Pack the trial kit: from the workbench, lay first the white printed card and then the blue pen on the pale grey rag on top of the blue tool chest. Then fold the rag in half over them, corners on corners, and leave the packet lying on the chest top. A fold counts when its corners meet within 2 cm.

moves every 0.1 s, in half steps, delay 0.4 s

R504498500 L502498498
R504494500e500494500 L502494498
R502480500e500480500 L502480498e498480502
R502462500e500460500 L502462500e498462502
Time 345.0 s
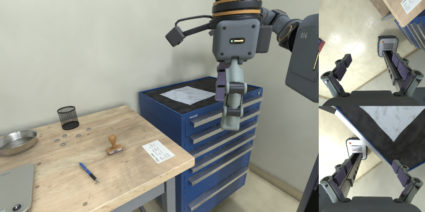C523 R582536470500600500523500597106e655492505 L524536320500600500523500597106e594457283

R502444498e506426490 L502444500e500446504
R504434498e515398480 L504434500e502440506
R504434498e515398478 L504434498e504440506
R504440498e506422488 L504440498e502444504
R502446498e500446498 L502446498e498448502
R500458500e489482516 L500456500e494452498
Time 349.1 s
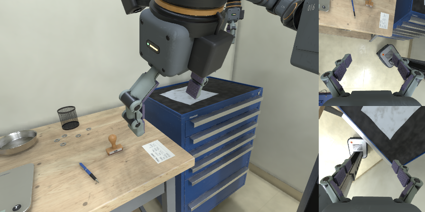C523 R582516470500600500523500597106e655473505 L498532313487589544577480561106e574520271

L456594609488494502500
L468586613486494500500
L480576617482498497500
L492564620482500497500
L500552620482504499500
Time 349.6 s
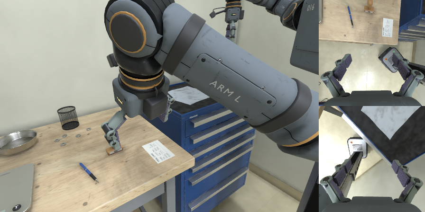C523 R582516470500600500523500597106e655473505 L484552333487589543579483559106e563539297

L508542618482504499500
L514532613482506499500
L520522605484508499500
L523514597486508502500
L525508587486508502500
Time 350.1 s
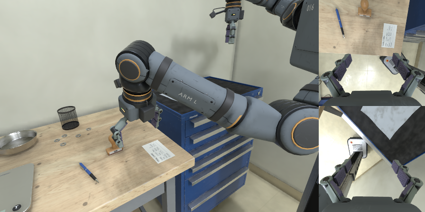C523 R582516471500600500523500597106e655472505 L480569358489594533579488561106e560547326

L523502577488508502500
L522498565488508500500
L520494553492508502500
L517494541492506502500
L513494528
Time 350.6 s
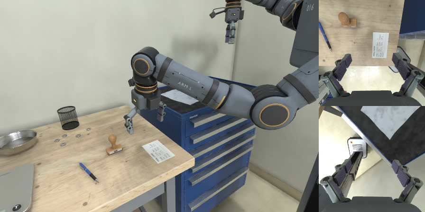C523 R582516471500600500523500597106e655473505 L484575383491597521582496557106e564546352

L509496518498502500500
hold
hold
L502498496500500500500
hold
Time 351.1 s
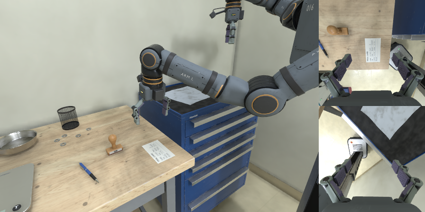C523 R582516471500600500523500597106e655472505 L487574394491598515585500553106e566544360

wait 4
L504498496
hold
hold
L502496496
hold
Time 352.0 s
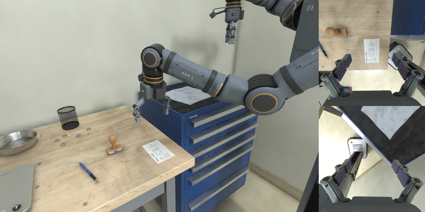C523 R582516471500600500523500597106e655473505 L488574395491598515585500553106e566543361

hold
L486490502502500506483
L474486503502500510462
L472498505502500510500
L486522502502500504460
L506554496500500498460
L522578493500500494468
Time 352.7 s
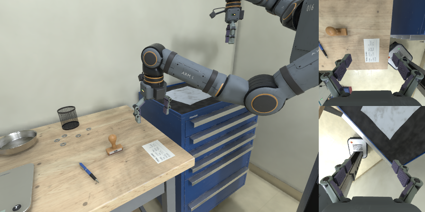C523 R582516471500600500523500597106e655473505 L488574394490598515585500553106e566544361

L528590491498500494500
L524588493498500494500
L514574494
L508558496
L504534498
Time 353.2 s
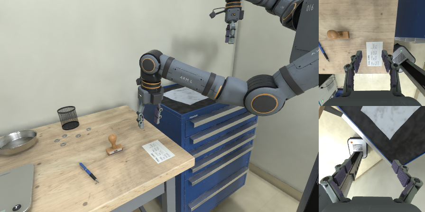C523 R582516471500600500523500597106e655473505 L486582395489598515585501553046e568546359

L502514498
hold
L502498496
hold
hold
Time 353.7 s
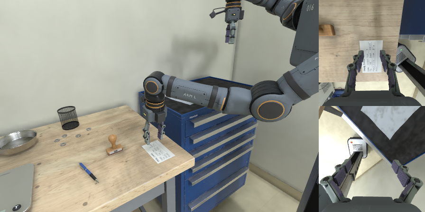C523 R582516471500600500523500597106e655473505 L488596394491599514585500553046e569548358

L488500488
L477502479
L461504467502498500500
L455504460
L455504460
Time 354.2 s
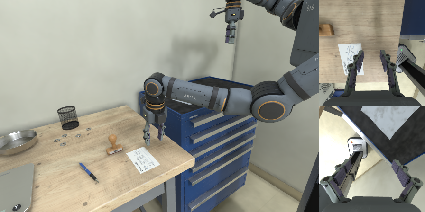C523 R582516471500600500523500597106e655473505 L488597394491599514585500553046e569548358

L465502467
L481500479
hold
hold
hold
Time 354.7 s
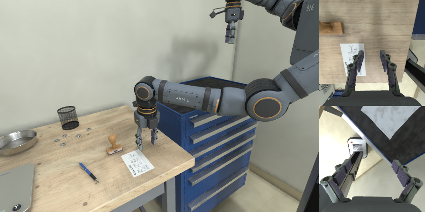C523 R582516471500600500523500597106e655473505 L480598388491598515585499553046e563544353

hold
L484498485500502502500
L469500473
L455498462500504502500
L459498463
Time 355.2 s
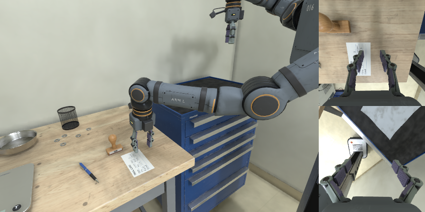C523 R582516471500600500523500597106e655473505 L478598386491598515585500553046e560542352

L473496473
L488496486
hold
hold
hold
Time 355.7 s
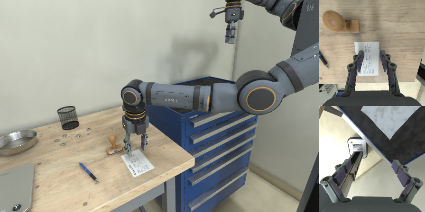C523 R582516471500600500523500597106e655473505 L471598381491598515586500552046e554537349

hold
L502504496
L502508496
L502512498
L502512498500502500500
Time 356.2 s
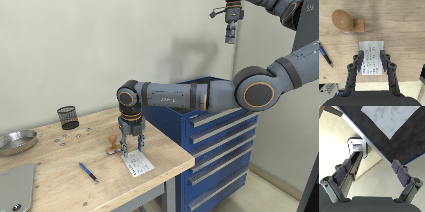C523 R582516471500600500523500597106e655473505 L469598380490598515586500552046e553535349

L504512498
L504512498
L504512496
L502512496
L502510496
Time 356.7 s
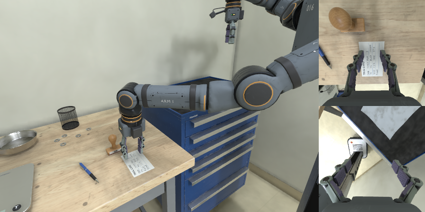C523 R582516471500600500523500597106e655473505 L469601380491598515586500551046e552534349

L504498498
hold
L502498498
hold
hold
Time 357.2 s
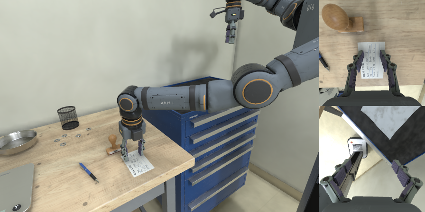C523 R583516471500600500523500597106e655473505 L469602380490598515586500551046e552533349

hold
L502502496
L504508496
L508508488
L513508480
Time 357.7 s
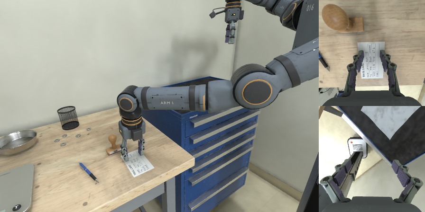C523 R582516471500600500523500597106e655473505 L469602380491598515586500551046e552533349

L519508469
L523508463
L527508459
L527508459
L527508459
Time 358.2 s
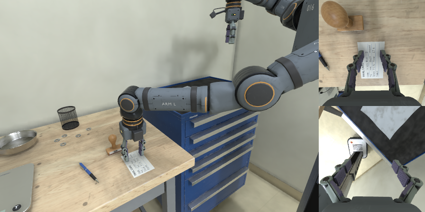C523 R582516471500600500523500597106e655473505 L470602379490598516586501551046e553535348

L525508461
L525508459
L525508461
L525508459
L525508459
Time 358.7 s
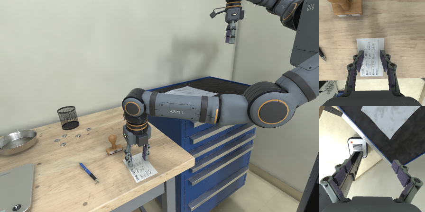C523 R582516471500600500523500597106e655472505 L475602371490598516586500551046e560545343

L525508459
L523508463
L517508473
hold
hold
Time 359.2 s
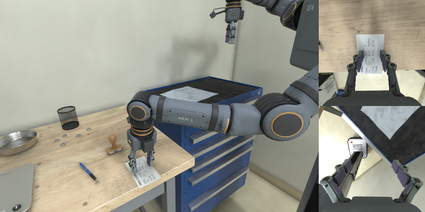C523 R583516471500600500523500597106e655472505 L479602364490598516586500551046e564550338

hold
L508508488
L513508482
L515508476
L515508476
L513508480
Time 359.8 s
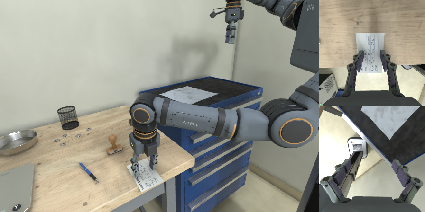C523 R582516471500600500523500597106e655473505 L481602361490598515586501551046e566552336

hold
hold
hold
L504504496
L502500498
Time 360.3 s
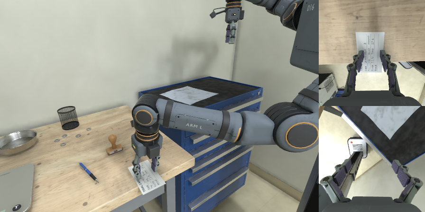C523 R583516471500600500523500597106e655473505 L483602358490598516586501551046e568553333

L502494498
L502486498498500500514
L504480496
L504476494500500500531
L511482482504500502500
L513488470508502504538
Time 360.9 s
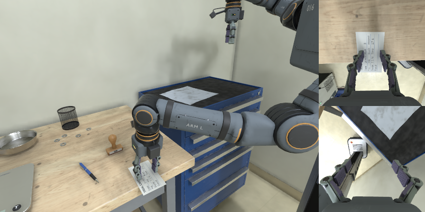C523 R582516471500600500523500597106e655473505 L483602358491598515586500551046e568553333

L519496457512504506500
L522500449514506506500
L524504451514504506500
L519506459512504506500
L513506474
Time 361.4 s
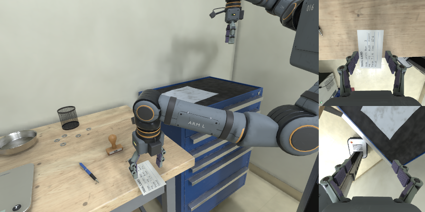C523 R582516471500600500523500597106e655473505 L484599355489598517586501550087e570555328

hold
hold
hold
hold
L502510500
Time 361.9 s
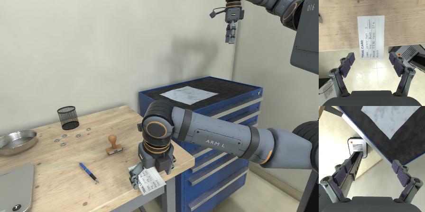C523 R582516470500600500523500597106e655473505 L488600346485596525588501548093e576557318

L500522500
L500532500
L500530500
L502520500
hold
